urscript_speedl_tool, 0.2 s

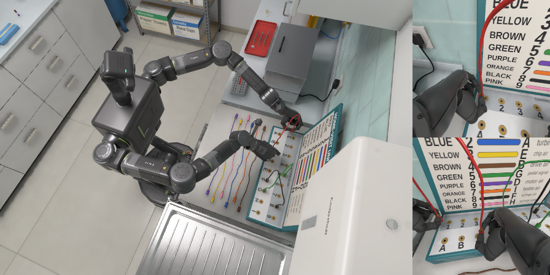R 245 1110 462, 44 81 40, 70 -3 -71, 1, tips 17 35 106, 18 57 108, 6 46 62, -10 43 56, -22 42 51. L 350 1111 550, 10 80 -59, -99 3 -13, 1, tips 16 -35 106, 19 -57 108, 6 -46 62, -10 -43 56, -22 -41 51. Base. Camera 1222, -6 90 43, 100 7 0

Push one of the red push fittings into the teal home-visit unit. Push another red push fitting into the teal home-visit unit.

speedl(in_tool([0.024, 0.043, 0.064, 0.00, 0.00, 0.00]), a=5) # right
rq_move(255) # right
set_thumb([0.000, 0.000, 0.000]) # right
set_index([0.000, 0.000, 0.000]) # right
set_middle([0.000, 0.000, 0.000]) # right
set_ring([0.000, 0.000, 0.000]) # right
set_little([0.000, 0.000, 0.000]) # right
speedl(in_tool([0.024, -0.049, 0.070, 0.00, 0.00, 0.00]), a=5) # left
rq_move(254) # left
set_thumb([0.000, 0.000, 0.000]) # left
set_index([0.000, 0.000, 0.000]) # left
set_middle([0.000, 0.000, 0.000]) # left
set_ring([0.000, 0.000, 0.000]) # left
set_little([0.000, 0.000, 0.000]) # left
set_base([0.000, 0.000, 0.00])
